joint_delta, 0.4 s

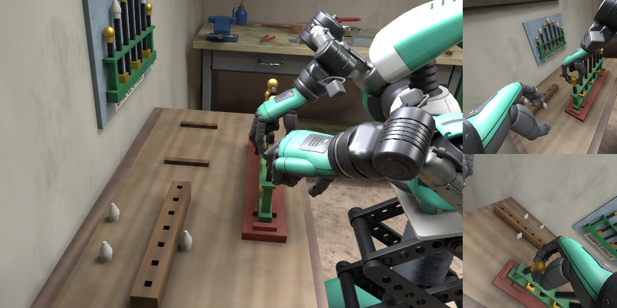R joints 140 -4 -89 87 86 -88 87, 451 183 216, 0 1 -100, 100 10 0, 15, tips 15 30 124, 24 59 125, 6 61 125, -10 43 56, -22 42 50. L joints 128 100 -76 102 131 -83 -12, 418 388 279, 3 -43 -90, -85 47 -25, 42, tips 15 -18 125, 24 -76 126, 6 -75 125, -10 -40 66, -21 -39 60. Torso joints 130. Base. Camera 497 935 615, 5 -88 -48, -100 -8 5

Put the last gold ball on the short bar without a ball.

R492501493508492506508485t501510497i499495498m500493497r500500500l500500500 L500500500500500500500501t500500500i500500500m500500500r500500500l500500500 B500500500
